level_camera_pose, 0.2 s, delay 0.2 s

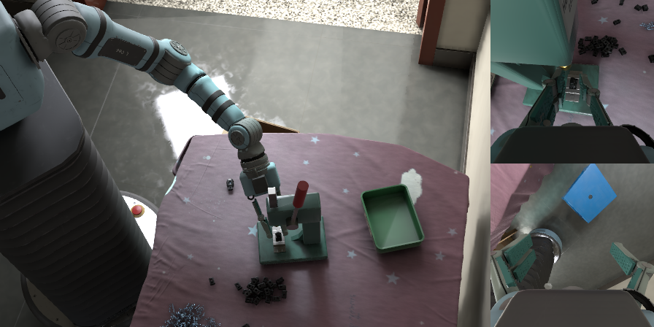R -726 1223 198, 0 100 0, -85 0 -53, 120. L -79 1461 683, 24 66 -71, -97 14 -20, 24. Camera 1524, -9 86 50, 99 10 0
R319806299500600500415500447120 L480865421524566429403514480024

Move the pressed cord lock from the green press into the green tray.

L480865420524566429403514480000
